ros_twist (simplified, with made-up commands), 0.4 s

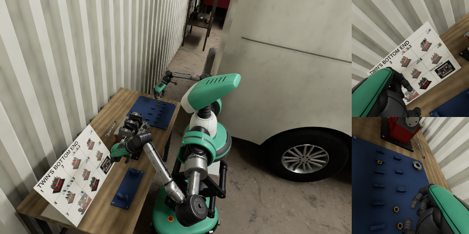R 432 -527 56, 0 0 -100, 55 83 0, 11, tips 18 29 107, 18 65 108, 7 44 74, -10 40 66, -22 40 59. L 380 339 282, 0 1 -100, -100 1 0, 22, tips 15 -21 124, 15 -72 125, 6 -43 74, -10 -40 66, -21 -39 60. Base. Camera 96 935 1112, 9 -77 -63, -96 -23 14

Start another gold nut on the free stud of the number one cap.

right_twist: {linear: {x: -0.004, y: -0.029, z: -0.071}, angular: {x: 0.00, y: 0.00, z: 0.05}}
right_gripper: {position: 0.010}
right_thumb: {thumb_x: 0.000, thumb_y: 0.000, thumb_z: 0.000}
right_index: {index_x: 0.000, index_y: 0.000, index_z: 0.000}
right_middle: {middle_x: 0.000, middle_y: 0.000, middle_z: 0.000}
right_ring: {ring_x: 0.000, ring_y: 0.000, ring_z: 0.000}
right_little: {little_x: 0.000, little_y: 0.000, little_z: 0.000}
left_twist: {linear: {x: 0.000, y: 0.000, z: 0.000}, angular: {x: 0.00, y: 0.00, z: 0.00}}
left_gripper: {position: 0.022}
left_thumb: {thumb_x: 0.000, thumb_y: 0.000, thumb_z: 0.000}
left_index: {index_x: 0.000, index_y: 0.000, index_z: 0.000}
left_middle: {middle_x: 0.000, middle_y: 0.000, middle_z: 0.000}
left_ring: {ring_x: 0.000, ring_y: 0.000, ring_z: 0.000}
left_little: {little_x: 0.000, little_y: 0.000, little_z: 0.000}
cmd_vel: {linear: {x: 0.000, y: 0.000}, angular: {z: 0.000}}
